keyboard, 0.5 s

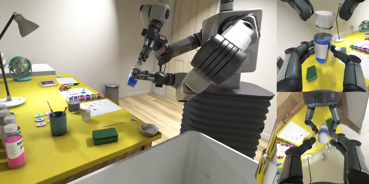R 21 87 794, -32 89 -33, 14 -30 -94, 37, tips 0 -28 146, 12 27 146, -12 27 146. L -6 163 765, -99 -8 -12, -14 30 94, 36, tips 0 27 145, 12 -26 146, -12 -27 146. Camera 404, 2 30 95, 100 -6 0

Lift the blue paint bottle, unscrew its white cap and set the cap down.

R> a2 f6 s1 x17 thumb 0 8 0 index 0 -7 0 middle 0 -4 0 L> x15
